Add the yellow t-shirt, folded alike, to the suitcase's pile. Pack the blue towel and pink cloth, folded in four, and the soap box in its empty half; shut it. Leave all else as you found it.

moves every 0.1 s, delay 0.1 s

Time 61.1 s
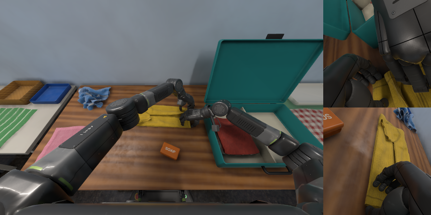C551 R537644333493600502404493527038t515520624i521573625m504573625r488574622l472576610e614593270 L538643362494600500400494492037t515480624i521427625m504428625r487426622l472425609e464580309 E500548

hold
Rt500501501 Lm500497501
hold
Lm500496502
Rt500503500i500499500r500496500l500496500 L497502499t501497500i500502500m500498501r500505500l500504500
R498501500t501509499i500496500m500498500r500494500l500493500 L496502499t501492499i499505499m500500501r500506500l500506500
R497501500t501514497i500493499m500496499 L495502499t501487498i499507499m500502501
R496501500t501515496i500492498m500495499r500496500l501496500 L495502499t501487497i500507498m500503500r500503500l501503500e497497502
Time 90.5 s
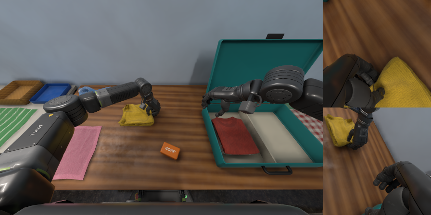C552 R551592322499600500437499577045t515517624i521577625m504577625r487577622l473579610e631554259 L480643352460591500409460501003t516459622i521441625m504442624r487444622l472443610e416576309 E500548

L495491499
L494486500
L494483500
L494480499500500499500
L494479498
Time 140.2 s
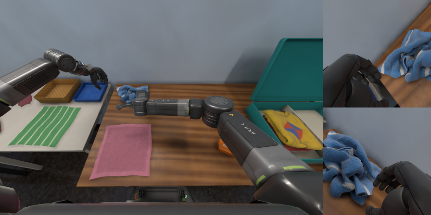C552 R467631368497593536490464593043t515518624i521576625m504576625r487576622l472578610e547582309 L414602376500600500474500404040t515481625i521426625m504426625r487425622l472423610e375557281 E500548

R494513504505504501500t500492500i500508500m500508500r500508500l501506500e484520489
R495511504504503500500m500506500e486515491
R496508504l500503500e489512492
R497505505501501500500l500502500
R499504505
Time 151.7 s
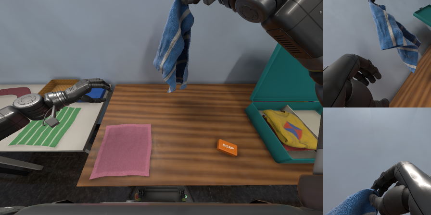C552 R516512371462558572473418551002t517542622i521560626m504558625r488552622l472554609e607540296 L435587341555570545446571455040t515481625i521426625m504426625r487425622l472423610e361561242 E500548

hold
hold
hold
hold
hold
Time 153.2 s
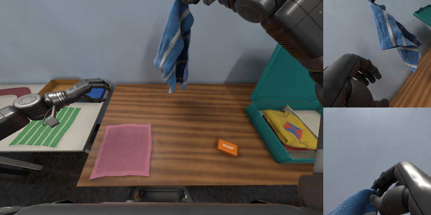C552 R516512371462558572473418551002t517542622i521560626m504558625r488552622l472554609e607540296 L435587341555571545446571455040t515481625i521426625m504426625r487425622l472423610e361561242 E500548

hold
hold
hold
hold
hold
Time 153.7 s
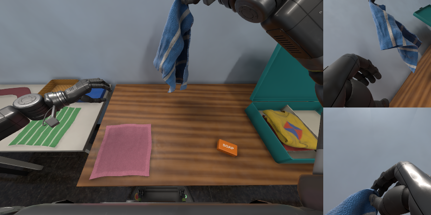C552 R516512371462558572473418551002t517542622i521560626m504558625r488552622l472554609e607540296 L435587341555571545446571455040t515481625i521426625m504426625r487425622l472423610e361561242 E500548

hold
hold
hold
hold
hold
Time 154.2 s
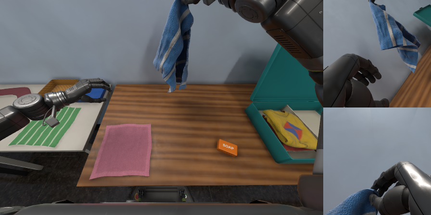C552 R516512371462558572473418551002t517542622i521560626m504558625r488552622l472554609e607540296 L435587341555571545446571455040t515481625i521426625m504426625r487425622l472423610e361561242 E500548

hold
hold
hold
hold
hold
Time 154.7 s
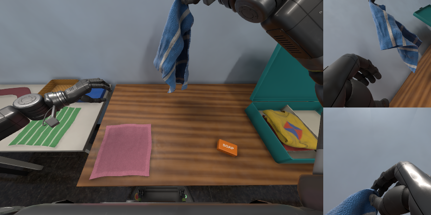C552 R516512371462558572473418551002t517542622i521560626m504558625r488552622l472554609e607540296 L435587341555571545446571455040t515481625i521426625m504426625r487425622l472423610e361561242 E500548

hold
hold
hold
hold
hold
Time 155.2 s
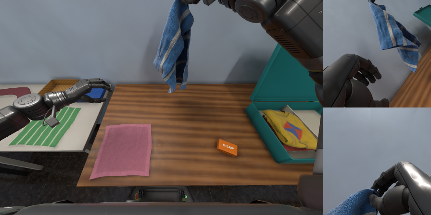C552 R516512371462558572473418551002t517542622i521560626m504558625r488552622l472554609e607540296 L435587341555571545446571455040t515481625i521426625m504426625r487425622l472423610e361561242 E500548

hold
hold
hold
hold
hold
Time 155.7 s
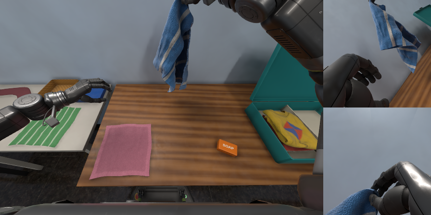C552 R516512371462558572473418551002t517542622i521560626m504558625r488552622l472554609e607540296 L435587341555571545446571455040t515481625i521426625m504426625r487425622l472423610e361561242 E500548

hold
hold
hold
hold
hold
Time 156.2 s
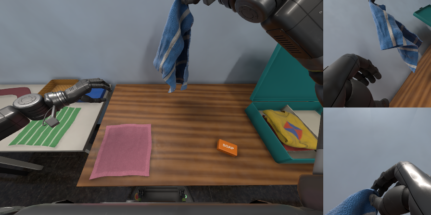C552 R516512371462558572473418551002t517542622i521560626m504558625r488552622l472554609e607540296 L435587341555571545446571455040t515481625i521426625m504426625r487425622l472423610e361561242 E500548

hold
hold
hold
hold
hold
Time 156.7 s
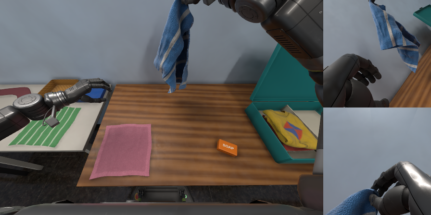C552 R516512371462558572473418551002t517542622i521560626m504558625r488552622l472554609e607540296 L435587341555571545446571455040t515481625i521426625m504426625r487425622l472423610e361561242 E500548

hold
hold
hold
hold
hold
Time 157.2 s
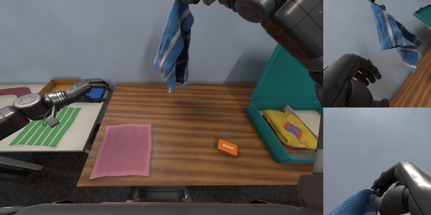C552 R516512371462558572473418551002t517542622i521560626m504558625r488552622l472554609e607540296 L435587341555571545446571455040t515481625i521426625m504426625r487425622l472423610e361561242 E500548

hold
hold
L503499499499499498500
L505499500499497496500
L507499500498496495500
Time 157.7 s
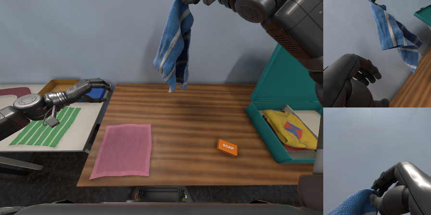C552 R516512371462558572473418551002t517542622i521560626m504558625r488552622l472554609e607540296 L436587341556569546449572453040t515481625i521426625m504426625r487425622l472423610e361563242 E500548

L508499500498495494500
L508499500497495494500
L509499500497494493500e503515499
L510499501497493492500e503518498
L511499500496493491500t500499500i500501500r500501500l501501500e504519498
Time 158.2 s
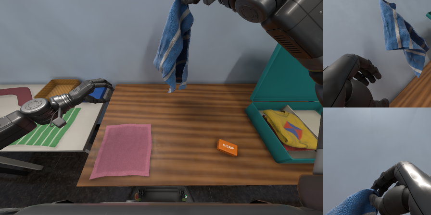C552 R516512370462558572473418551002t517542622i521560626m504558625r488552622l472554609e607540296 L440587342559566547461574445040t515481625i521426625m504426625r487425622l472423610e362568241 E500548

L511499501496492490500m500501500
L511498501496492490500
L512500501496491490500
L513499500496491489500t500499500
L514499500495491488500e503510504
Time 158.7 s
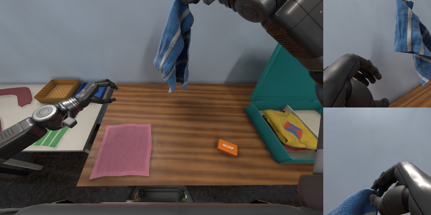C552 R516512370462558572473418551002t517542622i521560626m504558625r488552622l472554609e607540296 L445587343563559551482575436038t515480625i521427625m504427625r488426621l473424610e364575241 E500548

L514499501495490488500i500501500l500501500e503507508
L515499501495490488500e503506510
L515499501495490488500t500499500r500501500e504509511
L515499501495490487500m500501500e506512513
L515499501495489487500m499500500e507515514
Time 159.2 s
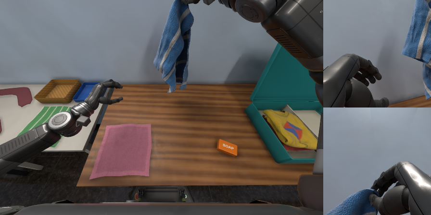C552 R516512370462558572473418551002t517542622i521560626m504558625r488552622l472554609e607540296 L452586344565550557509570429037t515479625i521428625m504427625r488427621l473425610e366580245 E500548

L516499501495489487500m500501500e511521514
L516499501495489487500
L517499501494489487500
L516500500494489487500t500499500r500501500l500501500
L516499500494489487500i500501500
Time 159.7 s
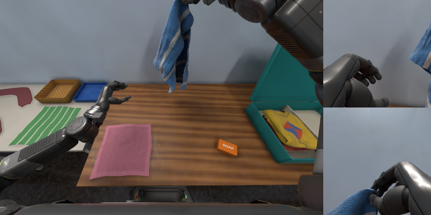C552 R516512371462558572473418551002t517542622i521560626m504558625r488552622l472554609e607540296 L459586345564541565537558427036t515479625i521428625m504428625r488427621l473425610e373593252 E500548

L516500500494489486500
L516499501495489486500m500501500
L516499501495490487500t500499500m499500500l500501500
L515499501495490488500m500501500
L514499501495490488500
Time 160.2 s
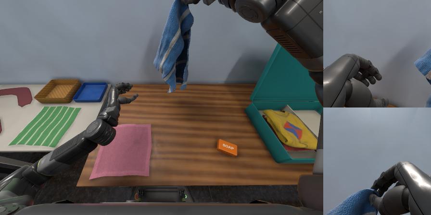C552 R516512371462558572473418551002t517542622i521560626m504558625r488552622l472554609e607540296 L467586346560533573562538432034t516477625i521429625m504428625r488428621l473426610e388609259 E500548

L514500501495490488500
L514500501495491489500i500501500r500501500
L513499500496491489500
L512498500496491490500
L512498500496492490500
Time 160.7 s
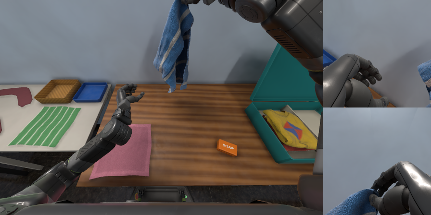C552 R516512371462558572473418551002t517542622i521560626m504558625r488552622l472554609e606540296 L473586346553529579578520440033t516477625i521429625m504429625r488429621l473426610e406620263 E500548

L511499501496493491500
L510499501497493491500
L509499500497493492500
L508499500497494493500
L507499500497495494500
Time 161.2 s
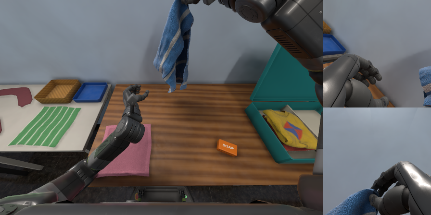C552 R516512371462558572473418551002t517542622i521560626m504558625r488552622l472554609e606540296 L477586347548527583586506449033t516477625i521429625m504429625r488429621l473426610e421625266 E500548

L506499500498495494500
L506499499498496495500
L504499499499498497500
L501499499
hold
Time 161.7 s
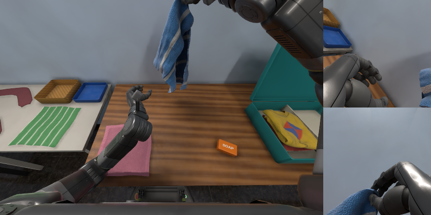C552 R516512371462557572473418551002t517542622i521560626m504558625r488552622l472554609e606540296 L479586347546526585588500452033t516477625i521429625m504429625r488429621l473426610e428626267 E500548

hold
hold
L499499499
L498499499
hold
L498499499
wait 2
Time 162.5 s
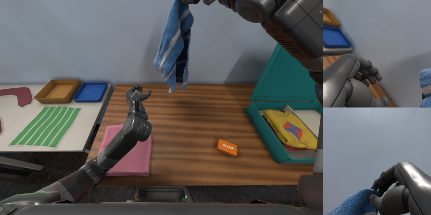C552 R516512371462557572473418551002t517542622i521560626m504558625r488552622l472554609e606540296 L479586347546526585588500452033t516477625i521429625m504429625r488429621l473426610e427626267 E500548

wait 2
R497499499 B500499500
R496499499 B499497500
R494499500 B499495500
R494498500 L500499499 B499493500
R493498500 B499492500
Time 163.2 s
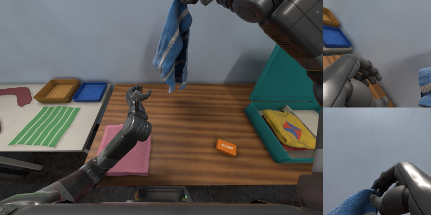C552 R515512371462557572473418551002t517542622i521560626m504558625r488552622l472554609e605540297 L479586347546526585588500452033t516477625i521429625m504429625r488429621l473426610e427626267 E500548

R491499501 B498491500
R488499501 B498490500
R487499500 B498489501
R486498500e491496506 B498487501
R485499501 B498486500
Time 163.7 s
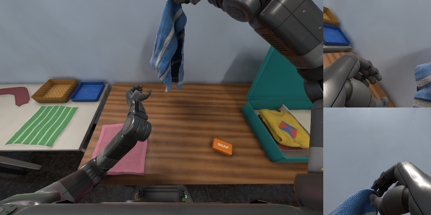C552 R509512372462558572473418551002t517542622i521560626m504558625r488552622l472554609e601540300 L479586347546526585588500452033t516477625i521429625m504429625r488429621l473426610e427626267 E500548

R484498502 B497485500
R484498502 B497485500
R482498501 B497484500
R482499501 B497484500
R482499502 B497484501
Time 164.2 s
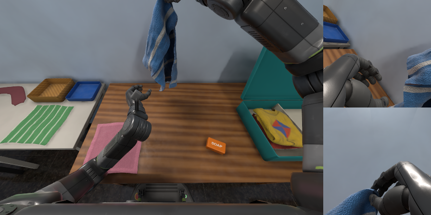C552 R500512373462558572473418551002t517542622i521560626m504558625r488552622l472554609e593538304 L479585347546526585588500452033t516477625i521429625m504429625r488429621l473426610e427626267 E500548

R482499503 B497484501
R481499502 B497483500
R481499502 B497483500
R483499501e485495506 B497484500
R483498502 B497484500
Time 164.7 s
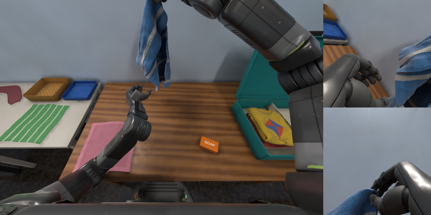C552 R492512375462558572473418551002t517542622i521560626m504558625r488552622l472554609e586537308 L479585347546526585588500452033t516477625i521429625m504429625r488429621l473426610e426626267 E500548

R483498501 B497485500
R484498501 B498486501
R485499501 B498487500
R486499501 B498487500
R488499501 B498488500
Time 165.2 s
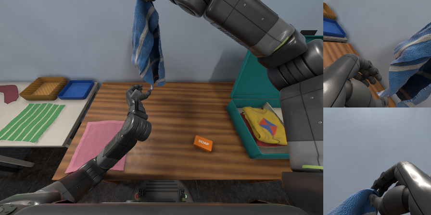C552 R485512376462558572473418551002t517542622i521560626m504558625r488552622l472554609e581536310 L479585347546526585588500452033t516477625i521429625m504429625r488429621l473426610e428626267 E500548

R489498500 B498490501
R491498500 B498492500
R491498500 B499493500
R492499500 B499494500
R495499500 B499496500
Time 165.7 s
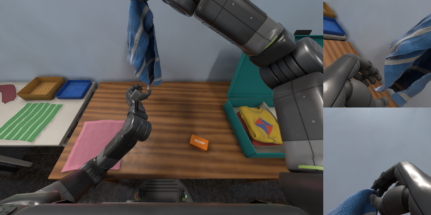C552 R481512377462558572473418551002t517542622i521560626m504558625r488552622l472554609e576536311 L479585347546526585588500452033t516477625i521429625m504429625r488429621l473426610e428626267 E500548

R498499500 B499497500
R498498498
hold
hold
hold
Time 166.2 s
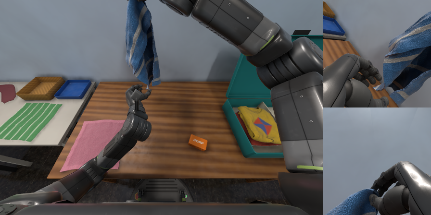C552 R480512377462558572473418551002t517542622i521560626m504558625r488552622l472554609e576536311 L479585347546526585588500452033t516477625i521429625m504429625r488429621l473426610e428626267 E500548

hold
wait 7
L501500500500501500500t499499500r500501500l500501500
L501500501501502500500t500495499i500502500m500501500r500502500l500502500
L501501503501503499500t500498500m500502500l500501500
L502501504502504499500t500496499m500501500r500502500l500502500
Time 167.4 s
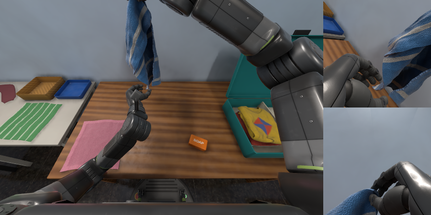C552 R480512377462558572473418551002t517542622i521560626m504558625r488552622l472554609e576536311 L479586348548525584587500450029t515474624i521431625m504430625r488430621l473428610e426626267 E500548

L503502505502504499500t500491498i500504499m500502499
L504502506502504499500t499500500i500501500m500499500r500502500l500503500
L504503507502504499500t500498500i500502500m500501500r500501500
L505502508502504499500t500503501r500501500
L506503509501504499500t501500500i500501500m500500501
